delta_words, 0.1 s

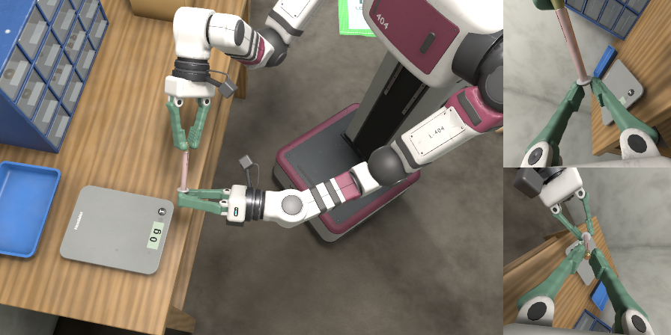R -101 757 357, -9 62 -78, -72 -58 -38, 10. L -106 831 269, -100 1 10, 7 77 64, 12. Camera 1722, 3 93 37, 100 -3 0

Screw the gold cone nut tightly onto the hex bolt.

R near 1 tipaway 0 close 10 L right 1 up 1 away 1 open 20
